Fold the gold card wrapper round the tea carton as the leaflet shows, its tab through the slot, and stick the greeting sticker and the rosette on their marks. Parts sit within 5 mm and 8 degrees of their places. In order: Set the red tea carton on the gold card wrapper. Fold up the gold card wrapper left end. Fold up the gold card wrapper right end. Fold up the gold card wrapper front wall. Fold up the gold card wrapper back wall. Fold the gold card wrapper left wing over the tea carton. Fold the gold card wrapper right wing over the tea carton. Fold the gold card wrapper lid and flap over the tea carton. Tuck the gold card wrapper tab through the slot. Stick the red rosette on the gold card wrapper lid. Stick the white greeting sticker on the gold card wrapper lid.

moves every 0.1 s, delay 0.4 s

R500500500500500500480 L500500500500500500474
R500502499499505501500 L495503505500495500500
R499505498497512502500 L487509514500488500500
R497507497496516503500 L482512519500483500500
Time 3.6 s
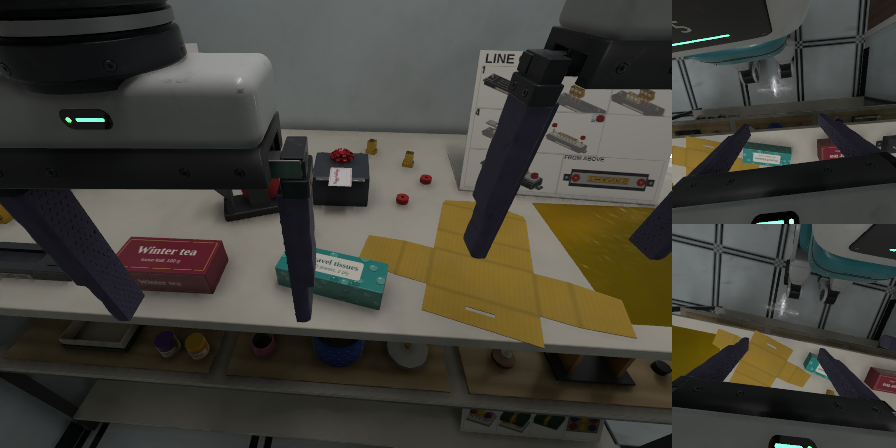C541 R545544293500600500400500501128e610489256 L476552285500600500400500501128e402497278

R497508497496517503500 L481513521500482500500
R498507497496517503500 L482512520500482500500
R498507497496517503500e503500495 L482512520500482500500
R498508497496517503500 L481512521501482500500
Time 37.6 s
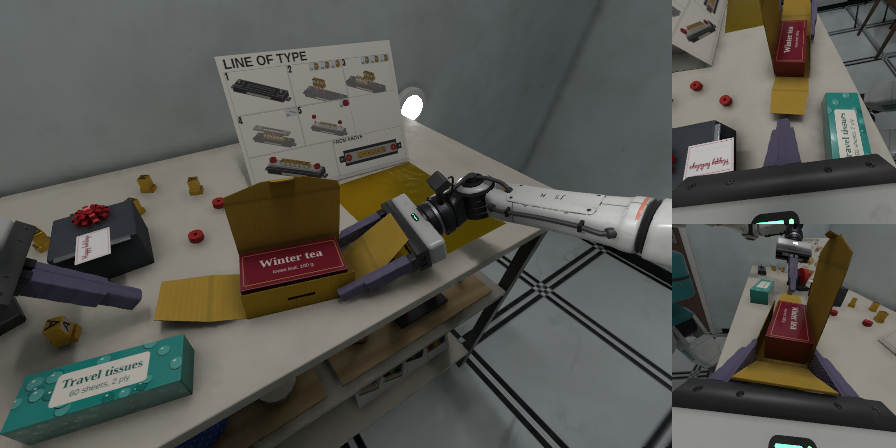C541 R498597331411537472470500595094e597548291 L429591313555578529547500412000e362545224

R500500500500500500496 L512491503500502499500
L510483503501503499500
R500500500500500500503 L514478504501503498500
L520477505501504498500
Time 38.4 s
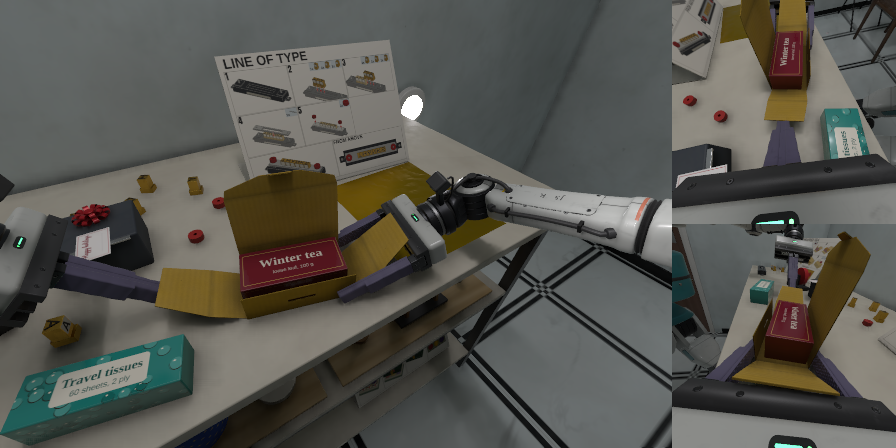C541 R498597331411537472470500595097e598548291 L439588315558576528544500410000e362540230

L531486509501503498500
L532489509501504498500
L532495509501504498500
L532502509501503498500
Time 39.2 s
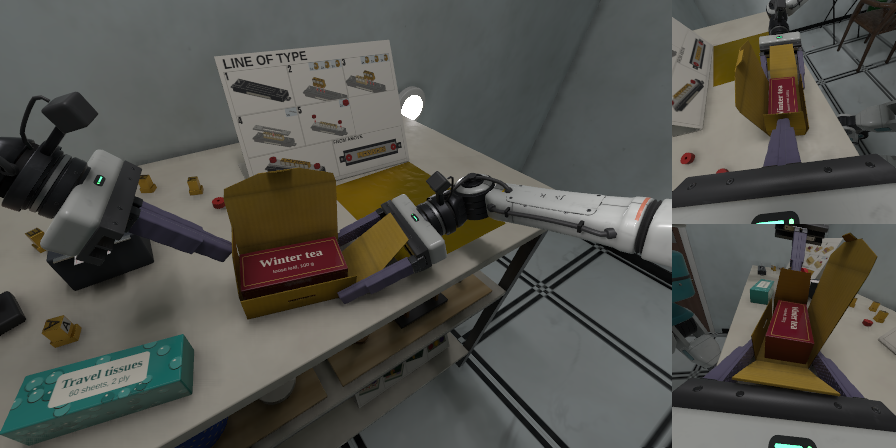C541 R498597331411537472470500595100e597548291 L464575322564573522533499406000e368526252

L503512501
hold
L499505499
hold
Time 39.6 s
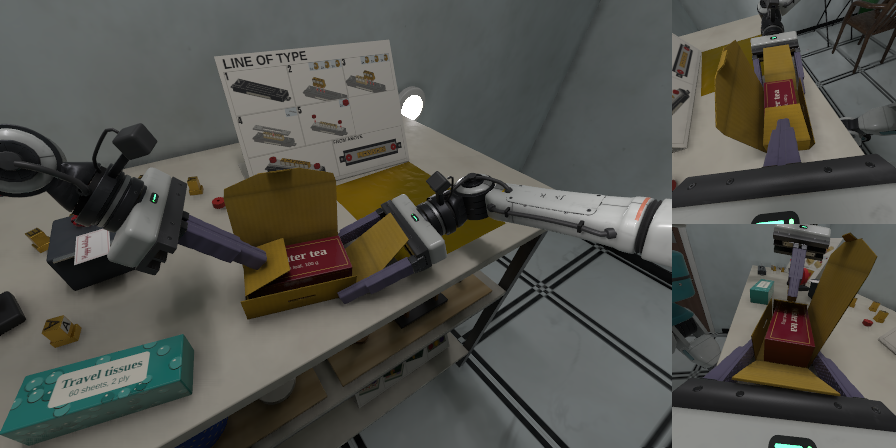C541 R498597331411537472470500595100e597548291 L473584325568571519528499404000e372525261

hold
R502500501
R513499505
R525499509500500499500
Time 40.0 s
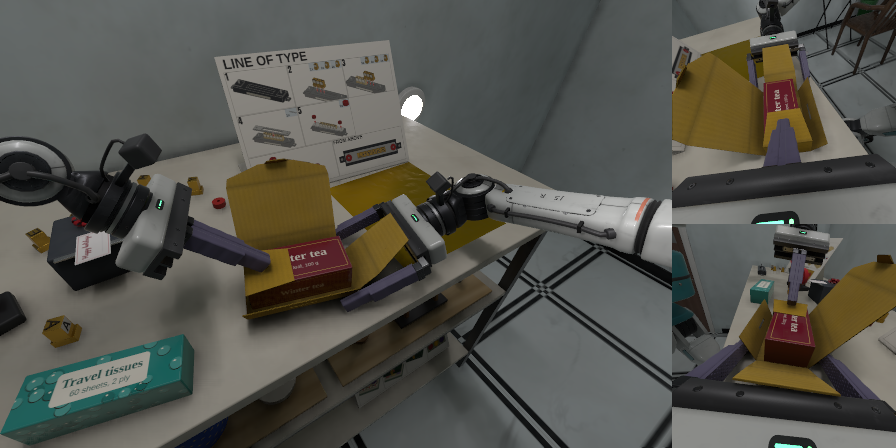C541 R498597331411537472470500595128e597548291 L473585325569570520527500404000e372526262

R533499511501501497500
R536498511501501495500
R540496511502500490500
R544495511504500487500
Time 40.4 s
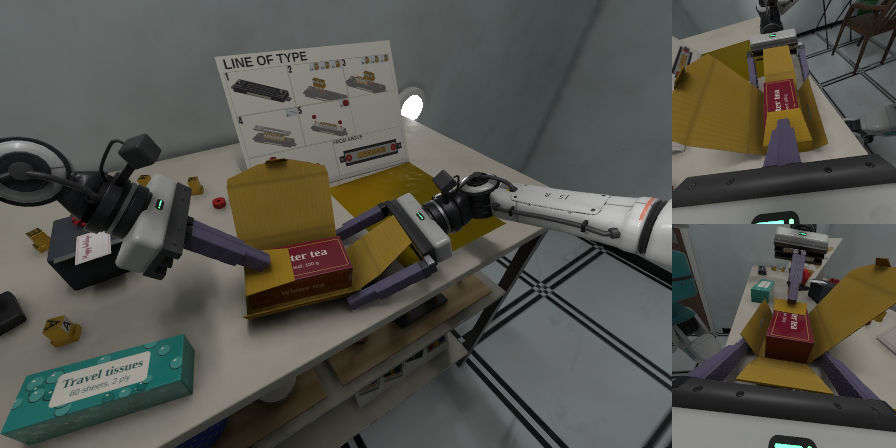C541 R502597333411537472470500595128e598548291 L473585325569570520527500404000e372526262

R545494512505501485500e510474493
R545495511504501485460e508473493
R541495508504501485460
R536498504504501486460
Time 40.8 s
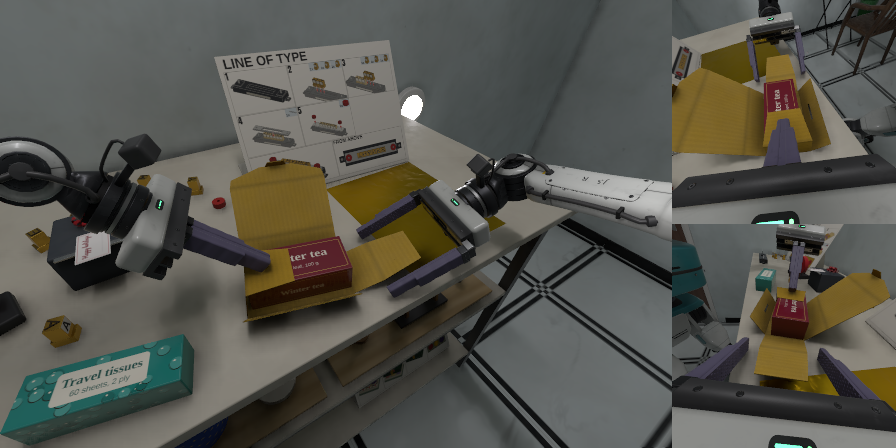C541 R518595337416548475471500596128e603544289 L473585325569570520527500404000e372526262

R521499501502500491500
R507500501
R500500501500500499460
R499500501500500500460
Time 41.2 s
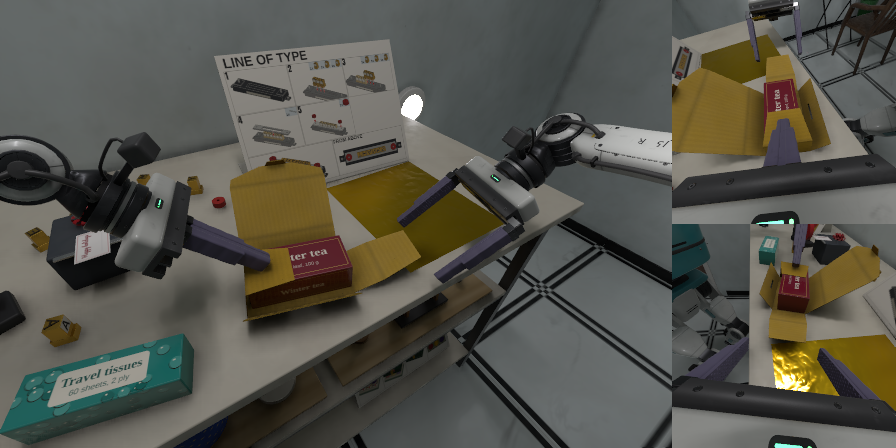C541 R537593341428567480473500596128e607533285 L473584325569570520527500404000e372526262

R500500500500500500460
R500501500500500500460
R500501501500500500469
hold
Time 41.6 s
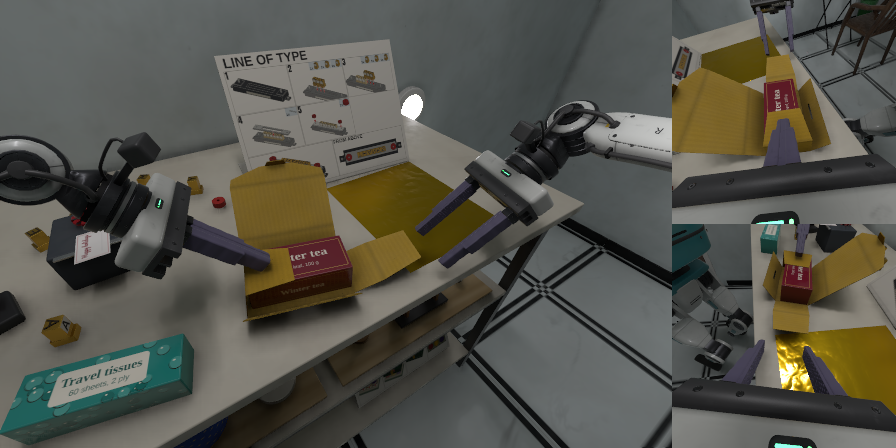C541 R541593341432571481473500596061e608530284 L473584325569570520527500404000e372526262

R499500500
hold
R499500500
R493501497
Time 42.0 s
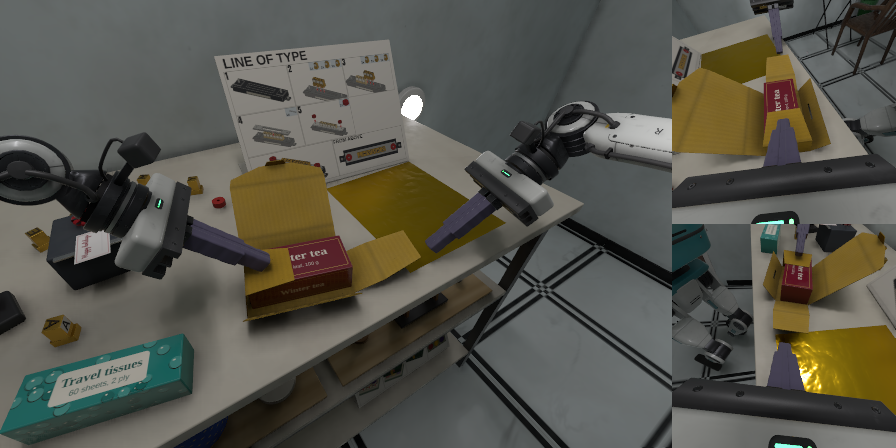C541 R541593341432571481473500596000e608530284 L473584325569570520527500404000e372526262

R488502495
R488502495
R490501497
R491500498
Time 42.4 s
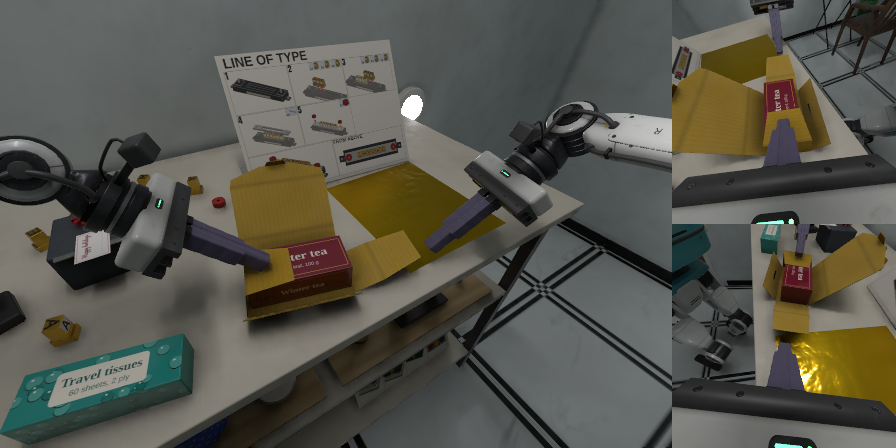C541 R540593341432571481473500596000e608530284 L473584325569570520527500404000e372526262

R491499498
R491491498
R489483497
R484479495
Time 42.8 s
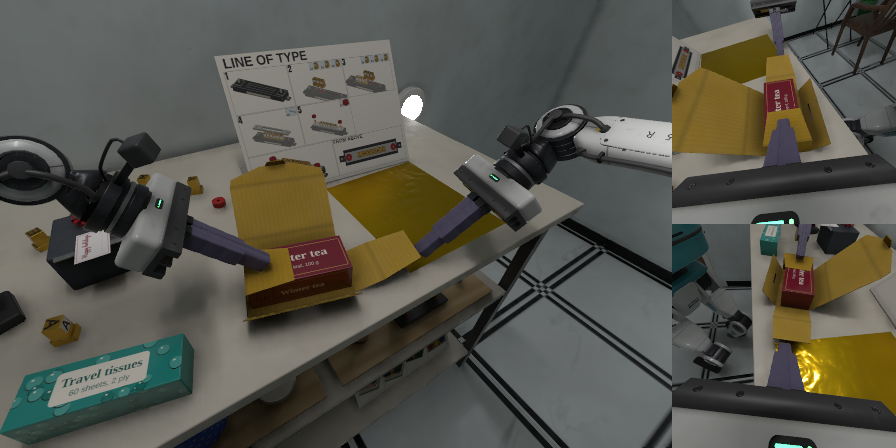C541 R535593339432571481473500596000e608530284 L473584325569570520527500404000e372526262

R479478494
R475478494e494485501
R472478493500500501500e493486502
R470481492499500504500e494494503
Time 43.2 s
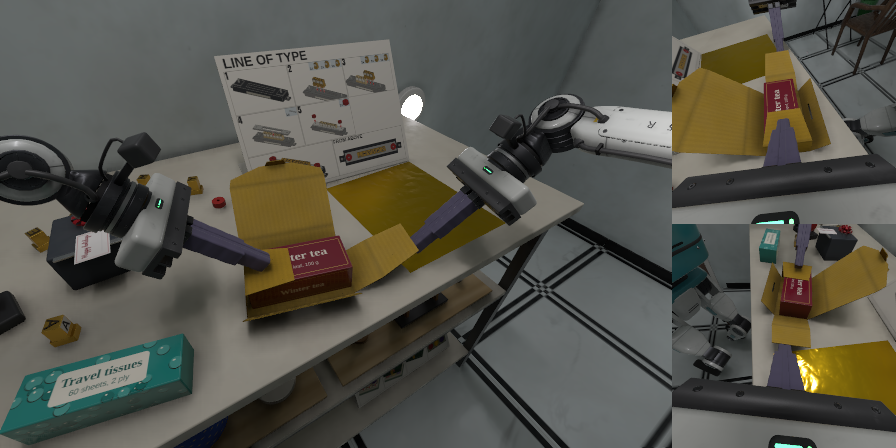C541 R531588338432571481473500596000e608528284 L473584325569570520527500404000e372526262

R468485492498500508500e496502503
R467490492497500511500e497508504
R467494491496500512500e497512505
R468502490496500513500
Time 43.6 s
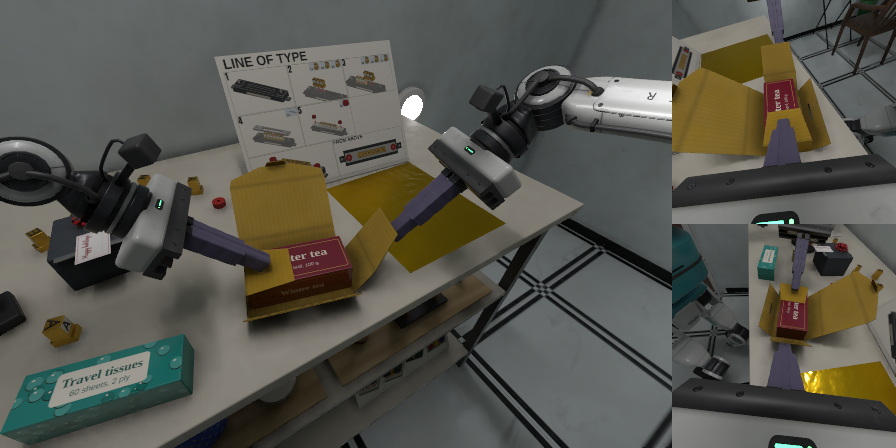C541 R519579335431570481473500596000e606522284 L473585325569570520527500404000e372526262

R469508489497500513500
R471511489497500513500
R472511489497500512500
R472510489496500512500
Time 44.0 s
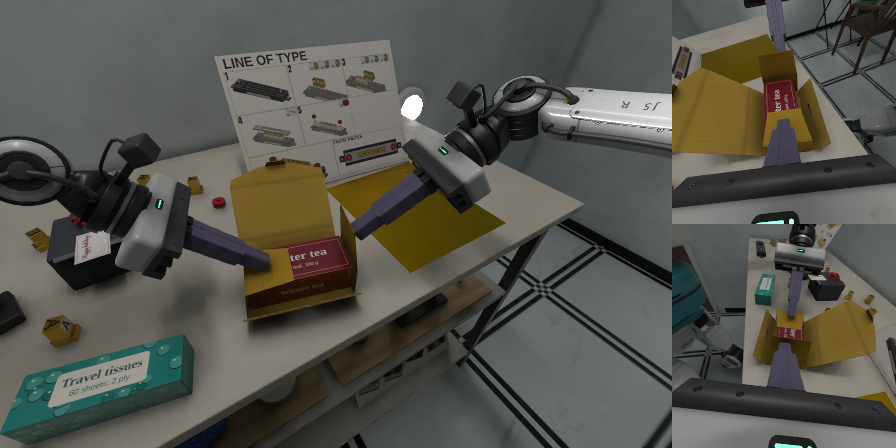C541 R505575331421557478473500596000e604525286 L473585325569570520527500404000e372526262

R473509490496500513500
R474508492497501513500
R477506494497501511500e490524504
R483507495498500508500e491518503
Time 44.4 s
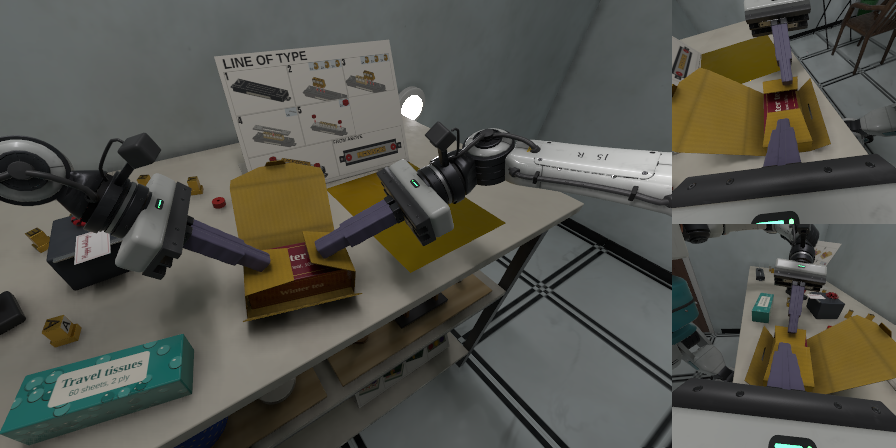C541 R492579326412541475473500596000e603536289 L473585325569570520527500404000e372526262

R490510498499500504500e493514502
R496507500e497506501
R499503500
hold
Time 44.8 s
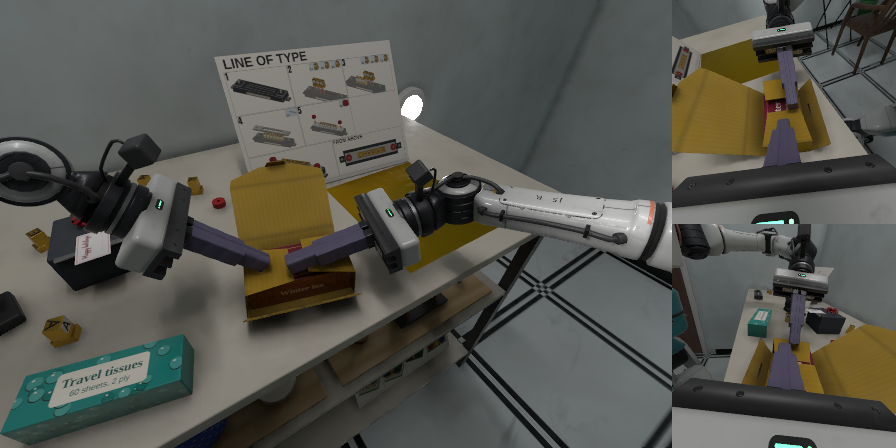C541 R481583322406523474473500596000e599548290 L473585325569570520527500404000e372526262

hold
L493489500498497503500
L487473503497493505500
L490465517497491505500
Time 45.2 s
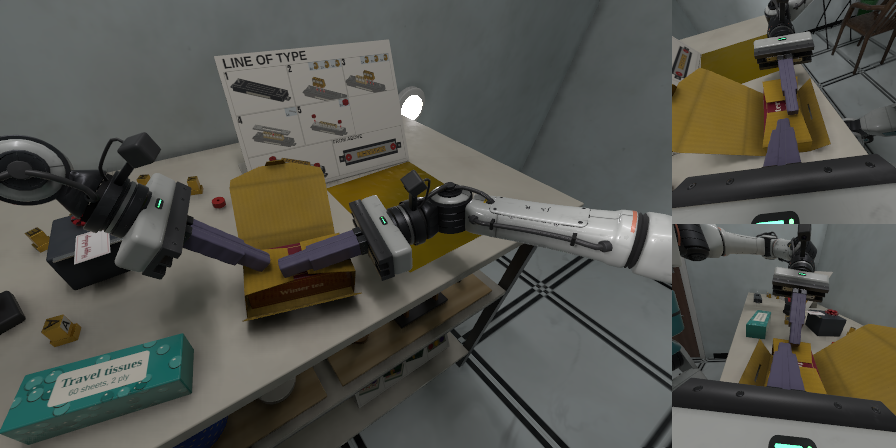C541 R480584322406521474473500596000e597551291 L473584325569570520527500404000e372526262

L495468530497491505500e515474514
L499471538497491505500
L501473541498491505500
L501475543498492505500
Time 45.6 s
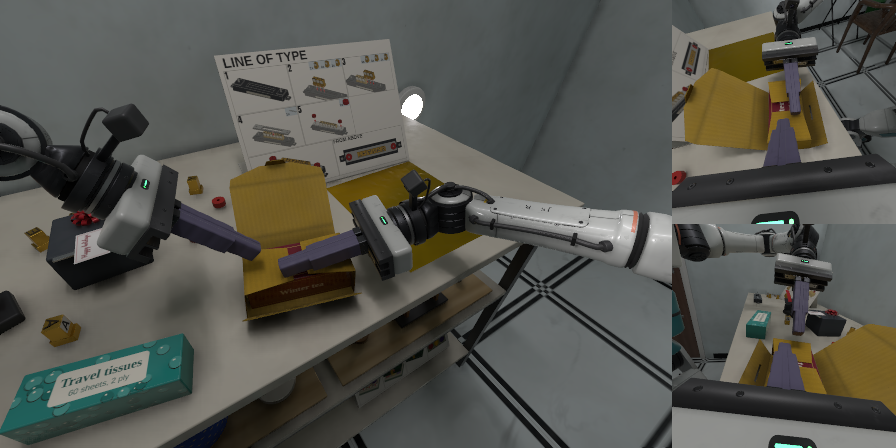C541 R480584322406520474473500596000e598551291 L470577327564574522534499406000e372523260

L500477544498492505500
L500484546498491505500
L500492547498490505500
L500499548498490505500e538492525
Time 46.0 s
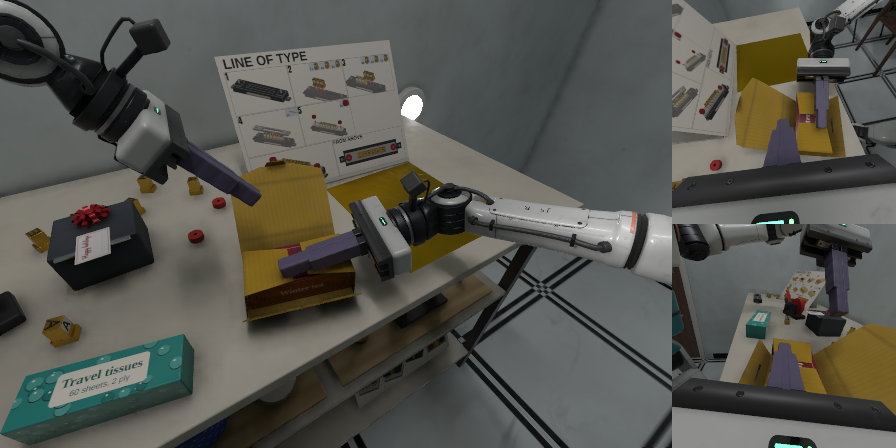C541 R480584322406520474473500596000e597551291 L470564343555579527546498411000e380513268

L500504547499491505500e539497525
L499514536499493504500e529504520
L499524522500495502500
L500529509
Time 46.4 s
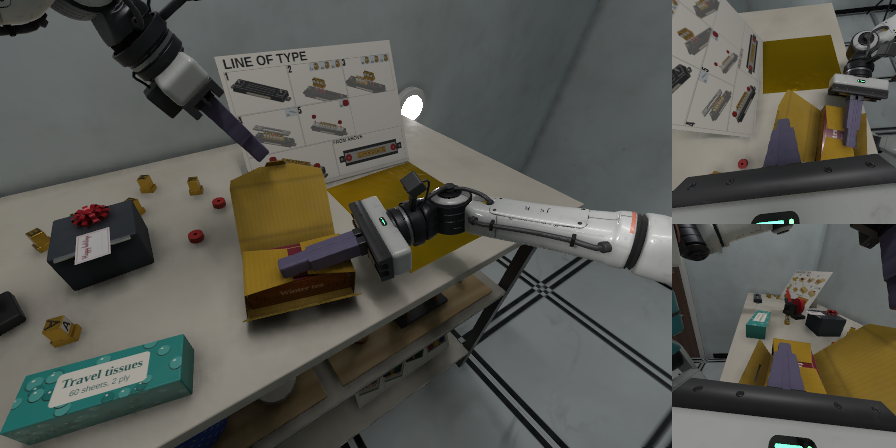C541 R480584322406520474473500596000e597551291 L470558363545584530558498418000e395507280

L501527498501500501500
L502516488500504500500
L505502481500508500500
L506490476500511500500
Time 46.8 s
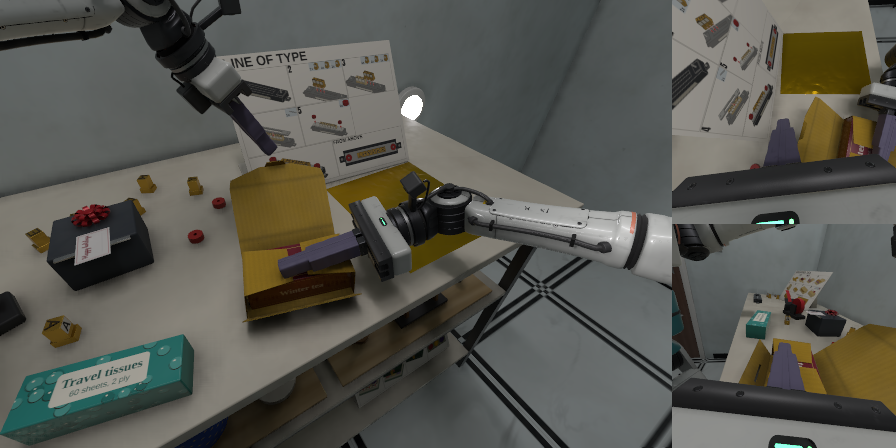C541 R480584322406520474473500596000e597551291 L470565376539587532565499424000e408508289

L508482473500511500500
L508484470499511500500
L508485468499511500500
L509487467500511500500e490492489
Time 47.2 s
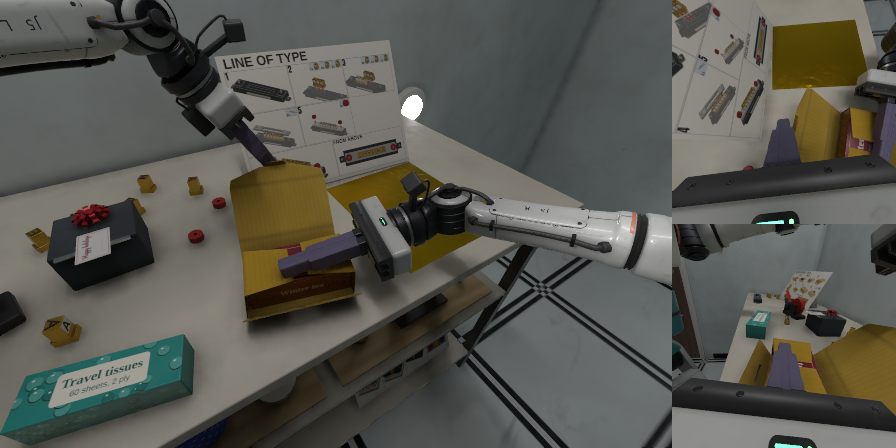C541 R480584322406520474473500596000e597551291 L472570371541586529558500419000e404510288

L510490466500511500500e491493489
L509496466499511500500e491497491
L509500466499510500500
L509501466499508500500
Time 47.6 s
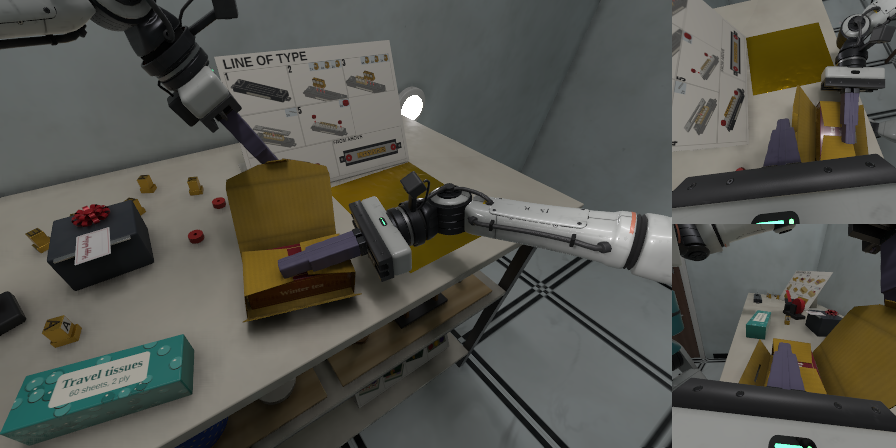C541 R480584322406520474473500596000e597551291 L475562357545587522544500410000e399508284

L509501467499505500500
L509503468
L509506469
L509508470
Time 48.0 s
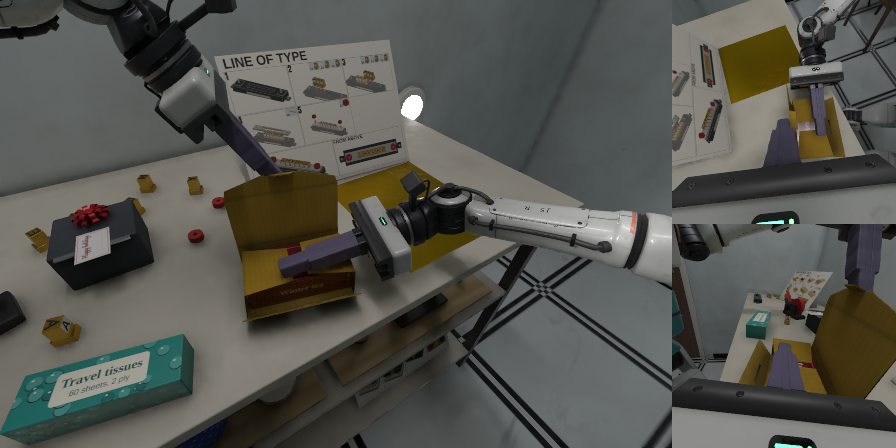C541 R480584322406520474473500596000e597551291 L479561342547587515530500405000e395506279

L507510473e493497491
L504506483e497496494
hold
L500501500
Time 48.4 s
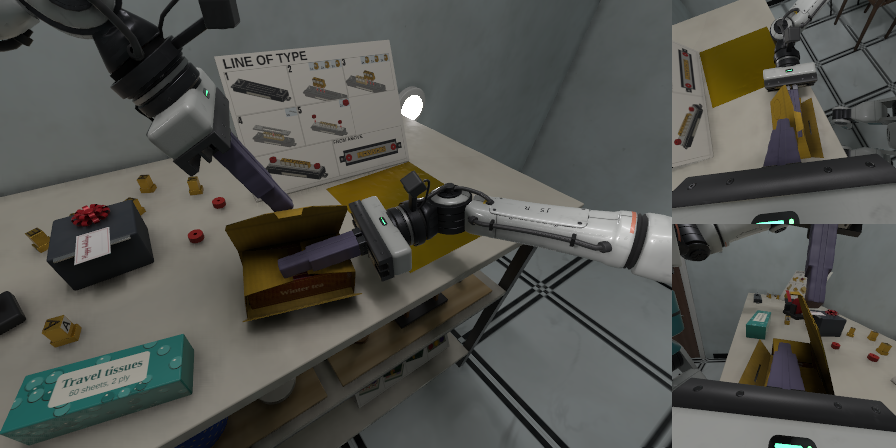C541 R480584322406520474473500596000e597551291 L483562328548587514527500404000e391505275

L500501500
hold
hold
R508498501
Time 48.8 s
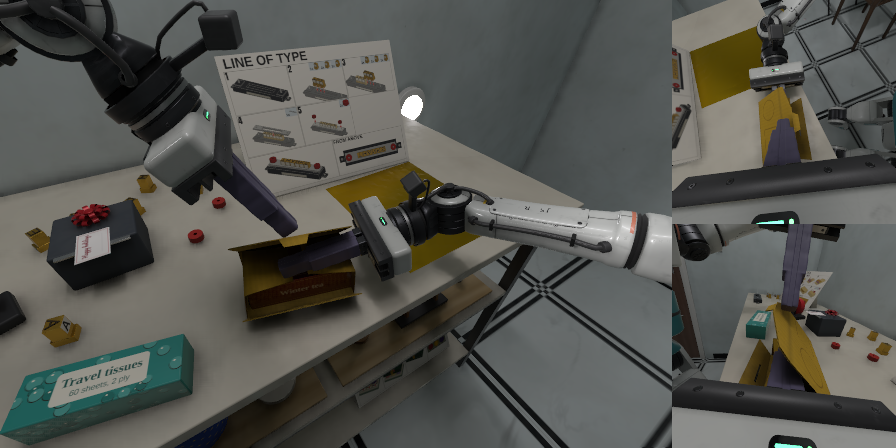C541 R480584322406520474473500596000e597551291 L485564322548587513527500404000e389503273

R516492503
R527489506500500500500
R535491509
R538493511
